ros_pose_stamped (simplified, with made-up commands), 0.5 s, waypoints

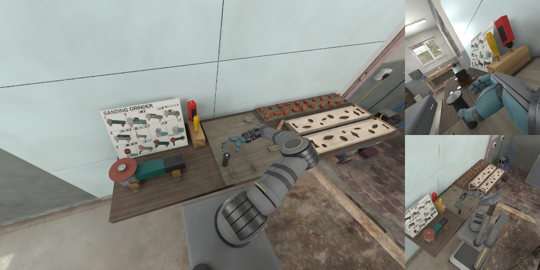R 353 -100 88, -69 67 -27, 69 72 0, 44, tips 13 11 104, 18 67 105, 4 67 105. Base. Camera 14 137 676, 63 -17 -76, -27 -96 0
pose: {position: {x: 0.3533, y: -0.0996, z: 0.0883}, orientation: {x: -0.297, y: -0.739, z: -0.227, w: 0.561}}
gripper: {position: 0.0437}
thumb: {thumb_x: 0.0125, thumb_y: 0.0111, thumb_z: 0.1043}
index: {index_x: 0.0182, index_y: 0.0675, index_z: 0.1052}
middle: {middle_x: 0.0037, middle_y: 0.0674, middle_z: 0.1053}
base: {forward: 0.0000, left: 0.0000, turn_left: 0.000}

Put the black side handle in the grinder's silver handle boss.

pose: {position: {x: 0.3534, y: -0.0997, z: 0.0651}, orientation: {x: -0.293, y: -0.737, z: -0.225, w: 0.566}}
gripper: {position: 0.0439}
thumb: {thumb_x: 0.0126, thumb_y: 0.0108, thumb_z: 0.1043}
index: {index_x: 0.0181, index_y: 0.0674, index_z: 0.1057}
middle: {middle_x: 0.0037, middle_y: 0.0675, middle_z: 0.1053}
base: {forward: 0.0002, left: 0.0002, turn_left: 0.000}
